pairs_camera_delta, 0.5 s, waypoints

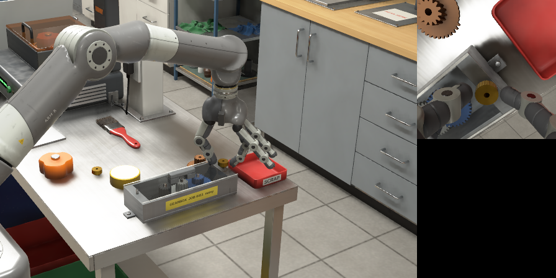R 38 48 1785, -2 90 44, 99 9 -14, 31, tips 0 -28 176, 30 123 159, 0 26 178, -30 123 159. Camera 919, 2 -90 -44

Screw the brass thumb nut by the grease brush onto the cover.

position x=+0 y=+1 z=-1 rotation rx=+1.3 ry=-54.8 rz=-27.0 grip=+1 thumb thumb_x=+0 thumb_y=+0 thumb_z=+0 index index_x=+0 index_y=+1 index_z=-1 middle middle_x=+0 middle_y=+0 middle_z=+0 ring ring_x=+0 ring_y=+2 ring_z=-2
